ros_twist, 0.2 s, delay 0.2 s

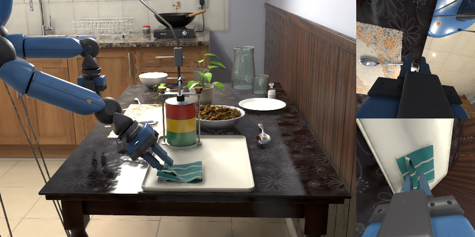R 583 -126 31, 68 0 -73, 73 0 68, 22. L 291 248 92, 0 0 -100, -100 2 0, 24. Base. Camera 707 -1274 525, -7 95 -29, 100 6 -3

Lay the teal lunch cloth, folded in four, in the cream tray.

right_twist: {linear: {x: -0.084, y: -0.007, z: 0.114}, angular: {x: -0.02, y: 0.42, z: 0.00}}
right_gripper: {position: 0.022}
left_twist: {linear: {x: 0.000, y: 0.000, z: 0.000}, angular: {x: 0.00, y: 0.00, z: 0.00}}
left_gripper: {position: 0.024}
cmd_vel: {linear: {x: 0.000, y: 0.000}, angular: {z: 0.00}}
